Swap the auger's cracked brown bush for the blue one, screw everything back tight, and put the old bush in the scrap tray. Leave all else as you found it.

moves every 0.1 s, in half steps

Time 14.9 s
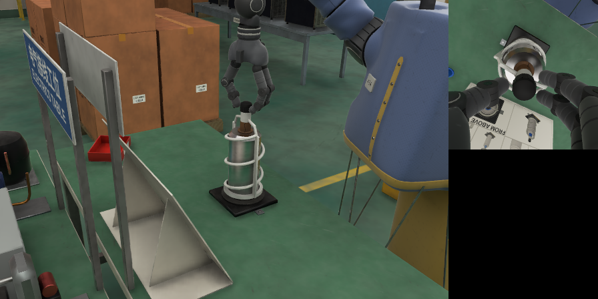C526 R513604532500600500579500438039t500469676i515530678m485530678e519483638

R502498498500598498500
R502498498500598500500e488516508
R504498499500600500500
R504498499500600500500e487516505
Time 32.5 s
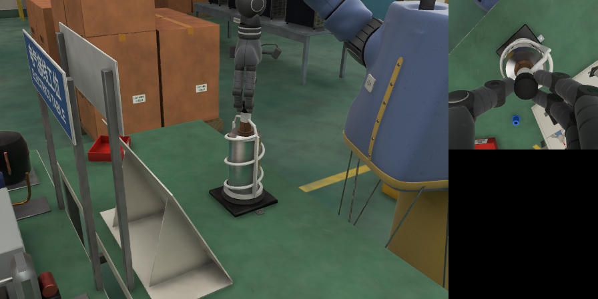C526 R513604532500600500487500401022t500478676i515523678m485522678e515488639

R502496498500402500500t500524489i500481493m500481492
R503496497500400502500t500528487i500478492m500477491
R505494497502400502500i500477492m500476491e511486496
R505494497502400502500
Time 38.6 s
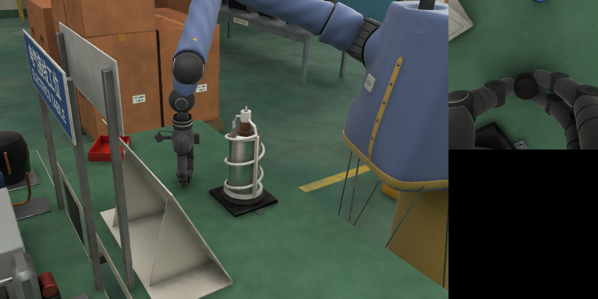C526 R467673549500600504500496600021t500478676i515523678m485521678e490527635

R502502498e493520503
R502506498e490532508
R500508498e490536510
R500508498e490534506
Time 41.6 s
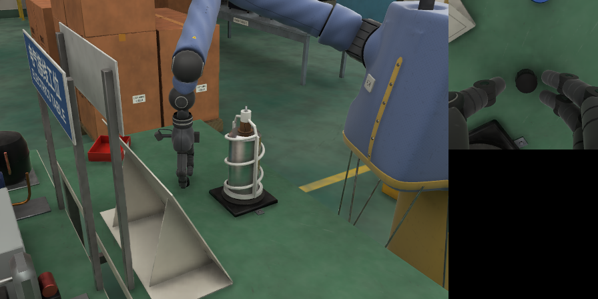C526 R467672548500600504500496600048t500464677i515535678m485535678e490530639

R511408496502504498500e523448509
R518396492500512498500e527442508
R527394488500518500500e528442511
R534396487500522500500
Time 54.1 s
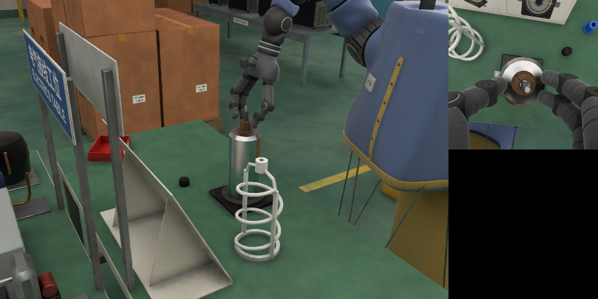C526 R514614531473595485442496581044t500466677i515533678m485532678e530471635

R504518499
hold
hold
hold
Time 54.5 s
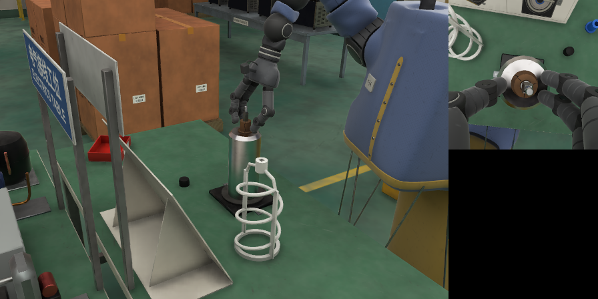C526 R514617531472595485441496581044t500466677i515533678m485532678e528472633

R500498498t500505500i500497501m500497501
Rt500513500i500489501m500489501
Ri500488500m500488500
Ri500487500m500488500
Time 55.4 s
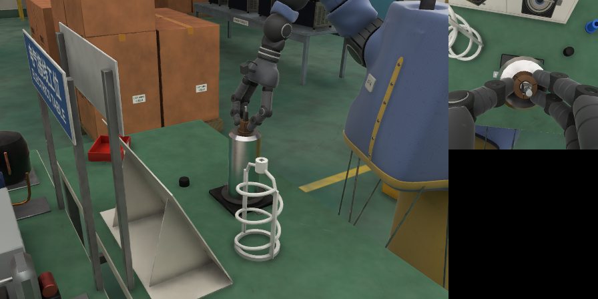C526 R514618531472595485441496581020t500479676i515521678m485520678e528472633

Rm500477490
Rm500478491
Ri500477490
hold
R502494498
R502478498
R502460500
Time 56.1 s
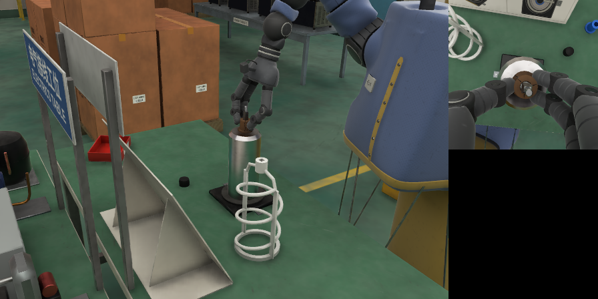C526 R514616531473595485441496581019t500479676i515521678m485520678e529472634

R504446501e531480526
R504442499e535478524
R502442498e533480526
R502440498
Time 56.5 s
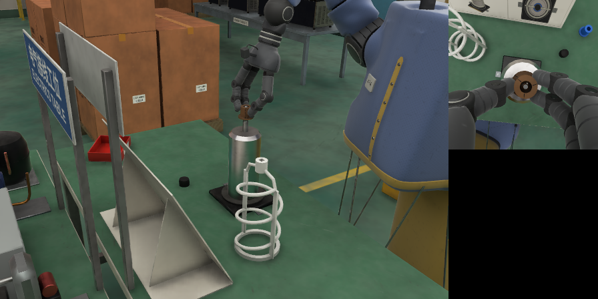C526 R514607531472595485441496581019t500479676i515521678m485520678e535468638

R502432500
R497420503
R480424516500504498500e537492543
R456444529501510496500e524500547
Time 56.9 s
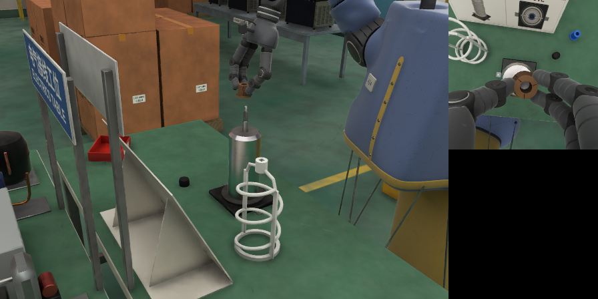C526 R511591534473595486443496582019t500479676i515521678m485520678e543464647

R433468544501518496500e500518547
R416486555501524494500e462546551
R411506558502532492500e450552540
R411520556502540492500e459540519
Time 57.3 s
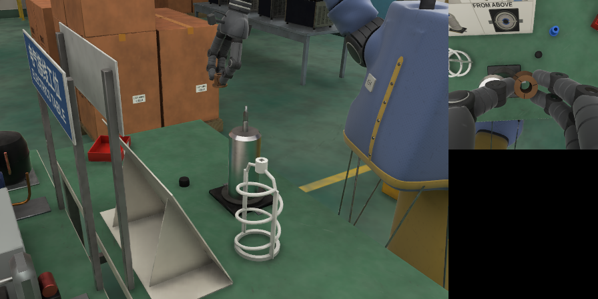C526 R493589546476597490460499592019t500479676i515521678m485520678e538472656

R416530555501544494500e466530505
R418536553503544495500
R418540553503546495500
R416544553503546497500
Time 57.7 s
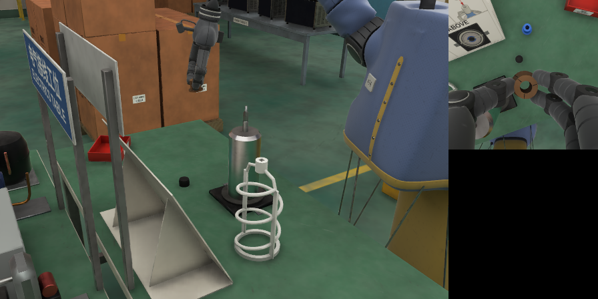C526 R477596556479598498488499599019t500479676i515521678m485520678e531478657

R418546553505546497500e462530485
R418546553504546499500e461528481
R419544551506546499500
R419544551506546501500
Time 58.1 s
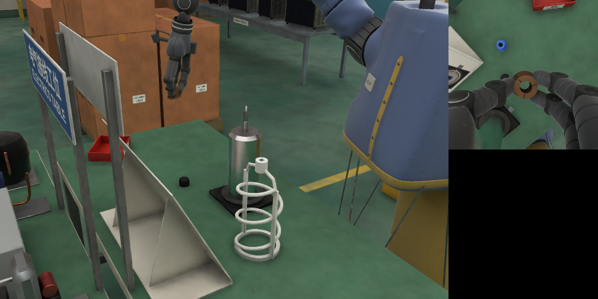C526 R457607569483598508525496597019t500479676i515521678m485520678e523484654

R419548551506544501500
R418548553506544501500
R418548553507546504500e456540467
R421550552509546506500e455540463
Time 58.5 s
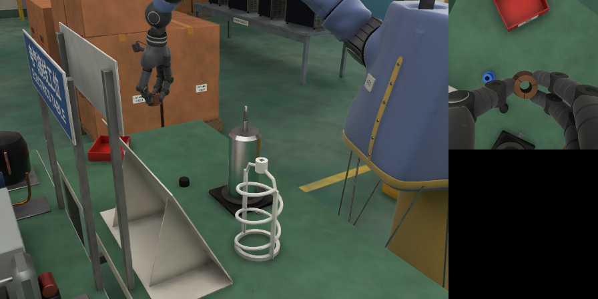C526 R439618581487598517555493583019t500479676i515521678m485520678e514492650

R421550550509546506500e453546463
R421550550507544506500e451552464
R421554550508544508500
R423556548510544509500
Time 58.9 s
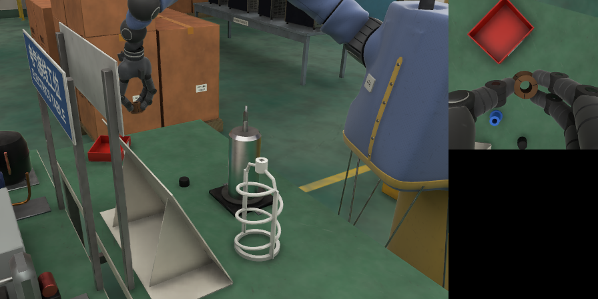C526 R422629592491596526579491560019t500479676i515521678m485520678e504502642

R426558547510544509500
R426562545510542510500
R430566546510536510500
R433570542508530510500
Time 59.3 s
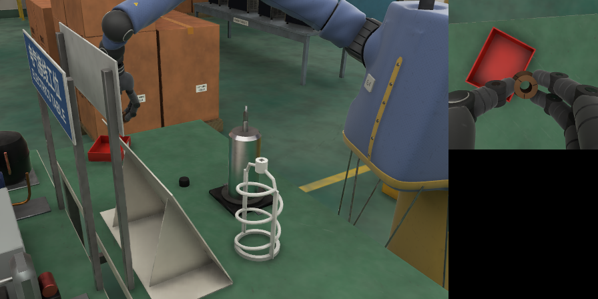C526 R406643602495594533594493535019t500479676i515521678m485520678e495516634

R443572534506520510500
R457574527505512507500e467568472
R474562515503506505500e474556478
R489544504e481550494
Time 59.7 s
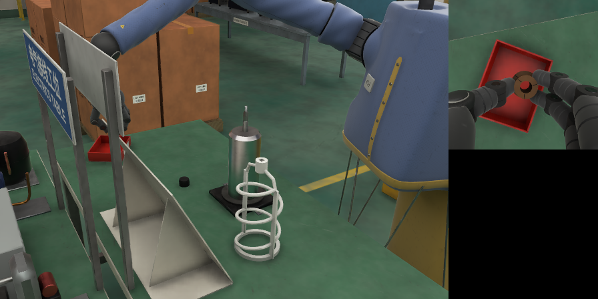C526 R397657607495593536596495526019t500479676i515521678m485520678e488529629

R498522500e487536503
hold
hold
hold
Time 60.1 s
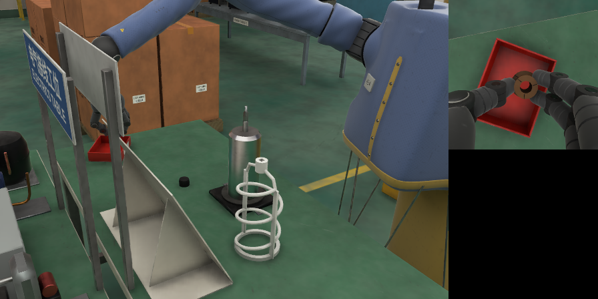C526 R397660607495593536596495526019t500479676i515521678m485520678e487532630

R503502497497472497500e503510531
R500510498491440496500e508522582
R502510502489420495500e517522606
R502508502490410498500
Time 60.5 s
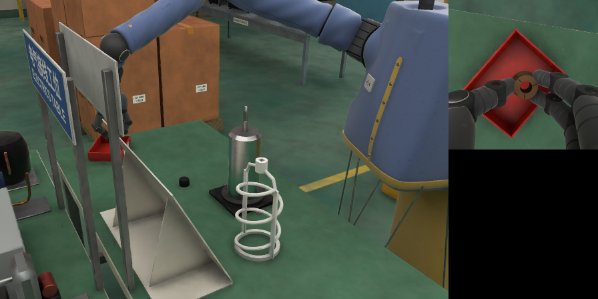C526 R397662607484595526575495565019t500479676i515521678m485520678e489534644

R503508497496404501500
R503508497499402506500
R505514497502404511500e530524601
R505520503504414511500e528556611
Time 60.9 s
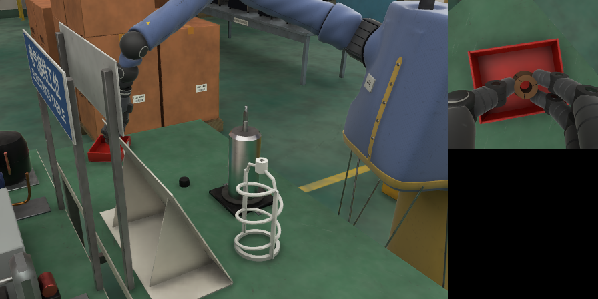C526 R396664606469594511524496597019t500479676i515521678m485520678e496532662

R505532505504444509500e514570581
R502534502e501564541
R501532496500496502500e494556519
R500522498e495544513
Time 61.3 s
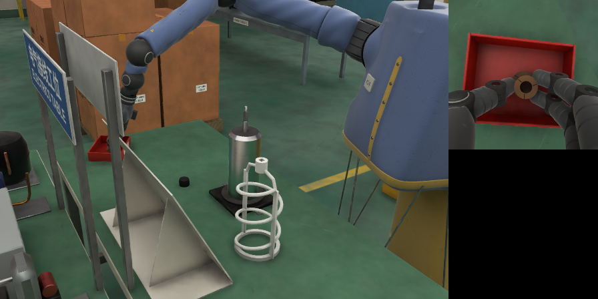C526 R396671606464593504499495600019t500479676i515521678m485520678e498544674

R502510498e496530507
hold
hold
hold
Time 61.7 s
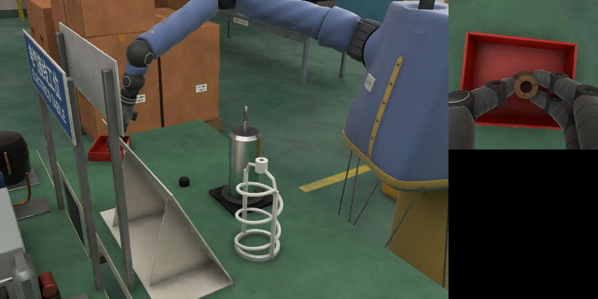C526 R396672607464593504499495600019t500479676i515522678m485520677e498547675

R502496498
hold
hold
hold
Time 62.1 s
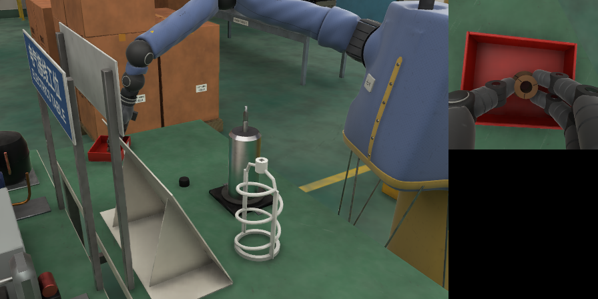C526 R396672606464593504499495600019t500479676i515522678m485520678e498546675

R502496498
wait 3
Rt500522491i500481493m500483494
R502500498t500508497i500493498m500494498e498514502
R502502498t500499500i500501500m500501500e497524505
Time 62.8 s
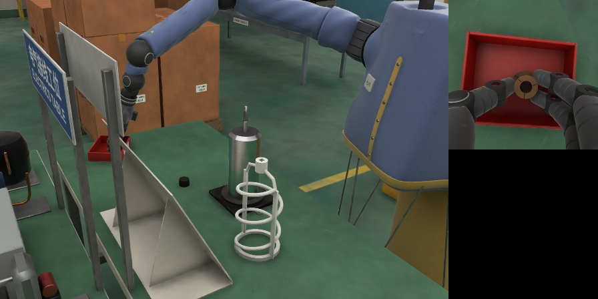C526 R396672606464593504499495600019t500479676i515522678m485520678e498547675

R502502500t500498500i500502500m500502500e499520506
Rt500497500i500503500m500503500e498514502
Rt500496500i500504500m500504500
Rt500491500i500508500m500509500
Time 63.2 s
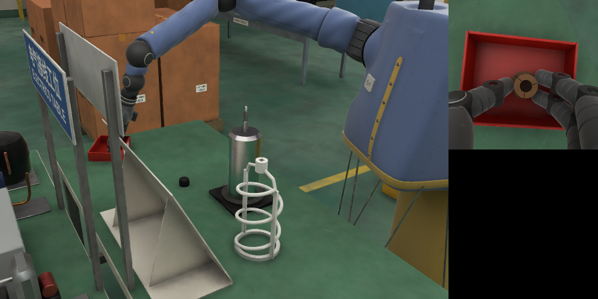C526 R396673607464593504499495600027t500475676i515525678m485524678e498549676

Ri500506500
Rt500495500i500503500m500505500
hold
hold
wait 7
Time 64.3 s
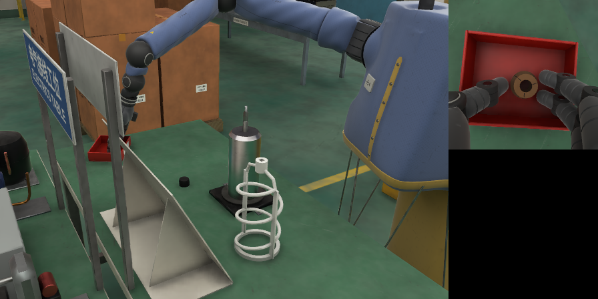C526 R396673607464593504499495600040t500468676i515531678m485531678e498549676

R502474498t500498500i500502500m500502500e501510506
R503450497e505510513
R505426495e508496512
R511412488500498500500e509474504
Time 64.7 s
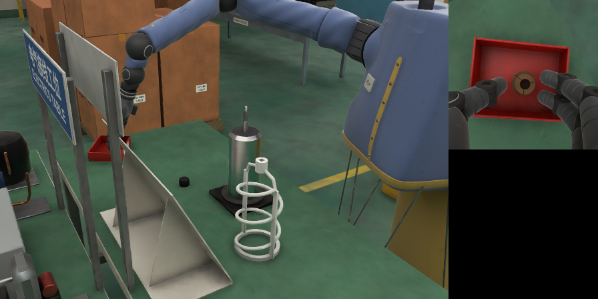C526 R397667606463593504499496600043t500466676i515532678m485532678e500548679

R525412465500496498500
R542426440501492496500
R557444423501488496500
R563456414501486496500
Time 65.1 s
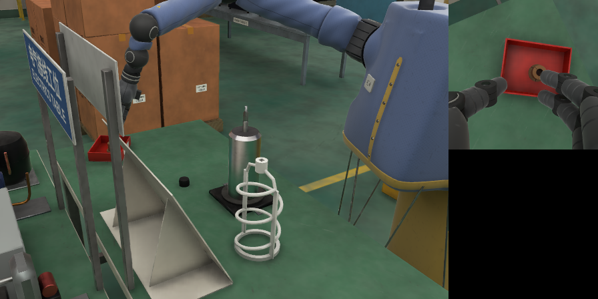C526 R404649596464593502494495600044t500466676i515533678m485532678e501540677

R568470409501486496500e489476467
R569478405501486496500
R570486407501486496500
R570494407501486496500
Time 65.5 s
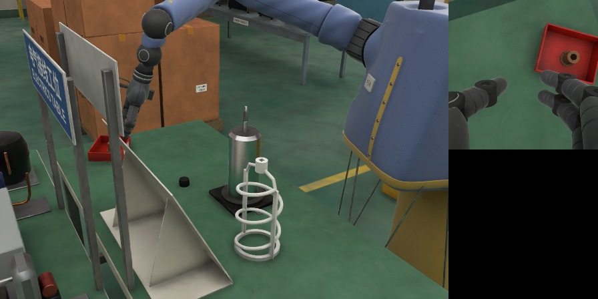C526 R419644577466594499483495598044t500466676i515533678m485532678e499535670

R568506407498486498500e481496457
R566522410498486498500
R559544423498488498500
R547558437501492496500
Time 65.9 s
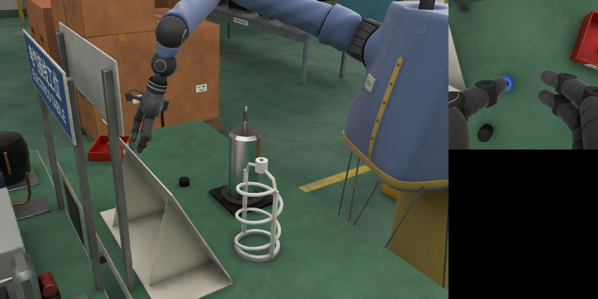C526 R431648560467594496475495597044t500466676i515533678m485532678e494535660

R529556462500496498500
R514544483
R507524495498498500500
hold
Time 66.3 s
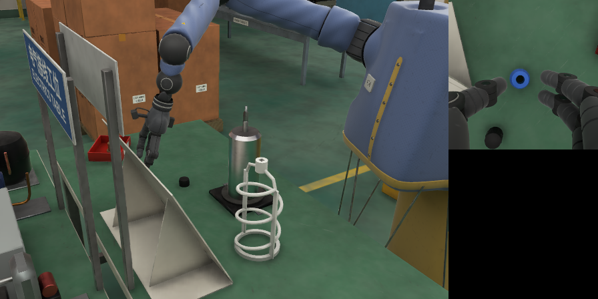C526 R437660553469595495472495596044t500466676i515533678m485532678e491541656

hold
hold
hold
hold
R502496500
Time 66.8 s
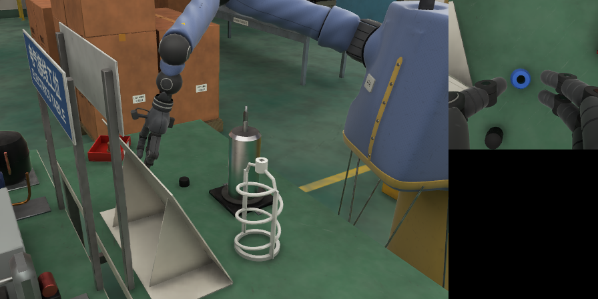C526 R437660553469595495472496596044t500466676i515533678m485532678e491541656

R500496500
hold
hold
hold
R497514493
